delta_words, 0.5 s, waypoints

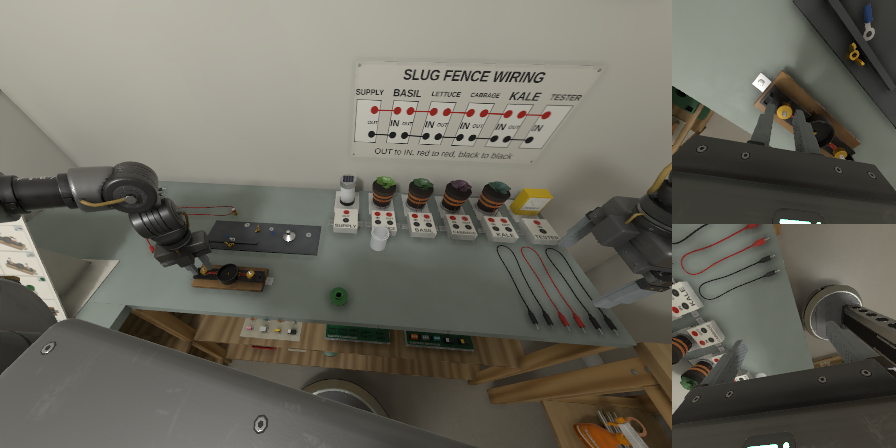R 436 346 201, 0 100 0, -18 0 -98, 110. L -382 560 329, 0 100 0, 91 0 41, 27. Base. Camera 617, 0 75 66, 100 0 0

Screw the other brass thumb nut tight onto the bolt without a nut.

R right 0 tipaway 0 L down 9 ccw 70 B500500500
